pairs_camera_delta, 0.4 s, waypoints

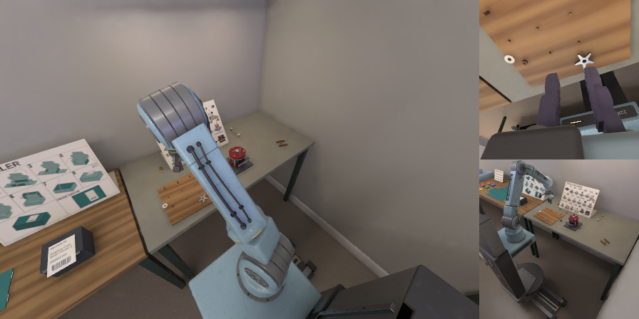R -259 35 731, 0 72 69, 90 -29 31, 25. Base. Camera 1512, 0 -71 -70

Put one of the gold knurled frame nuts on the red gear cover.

position x=+0 y=-33 z=+36 rotation rx=+0.0 ry=-6.5 rz=-6.4 | base forward=+0 left=+0 turn_left=+0.0
